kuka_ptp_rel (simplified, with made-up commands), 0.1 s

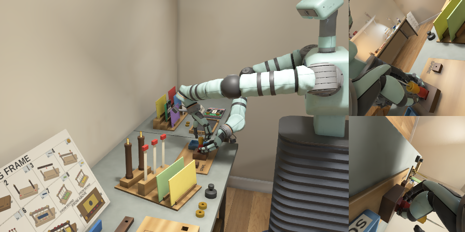R joints 77 16 -107 84 -16 -44 58, 490 129 50, 87 18 -46, -20 98 1, 19, tips 13 22 104, 17 54 106, 2 54 107. L joints 86 21 -91 46 159 -134 -112, 499 126 102, 0 0 -100, 92 -39 0, 35, tips 13 -16 105, 18 -64 105, 3 -63 105. Torso joints 271. Base. Camera 202 1491 695, 28 -90 -33, -96 -30 0

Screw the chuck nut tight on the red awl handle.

R: PTP_REL {A1 0.09, A2 0.06, A3 0.01, A4 0.13, A5 0.12, A6 -0.06, A7 -0.05}
R: GRIP(3.9)
L: PTP_REL {A1 -2.94, A2 1.90, A3 6.75, A4 0.42, A5 -1.39, A6 1.14, A7 9.09}
L: GRIP(34.1)
